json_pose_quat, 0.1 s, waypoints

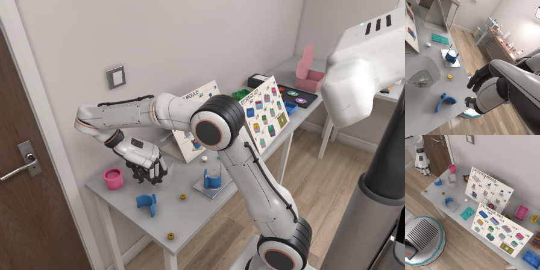R 561 8 202, 0 0 -100, -75 -66 0, 26, tips 21 43 176, 34 90 178, 8 90 178, -14 57 94, -31 55 85. Base. Camera -31 475 879, 50 -66 -56, -80 -61 1
{"arm": {"position": [0.561, 0.008, 0.202], "rotation": [0.001, -0.911, 0.412, 0.002], "gripper": 0.026, "thumb": [0.021, 0.043, 0.176], "index": [0.034, 0.090, 0.178], "middle": [0.008, 0.090, 0.178], "ring": [-0.014, 0.057, 0.094], "little": [-0.031, 0.055, 0.085]}, "base": [0.000, 0.000, 0.000]}

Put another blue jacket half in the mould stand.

{"arm": {"position": [0.561, 0.008, 0.161], "rotation": [0.001, -0.913, 0.409, 0.005], "gripper": 0.024, "little": [-0.030, 0.055, 0.085]}, "base": [0.000, 0.001, 0.000]}
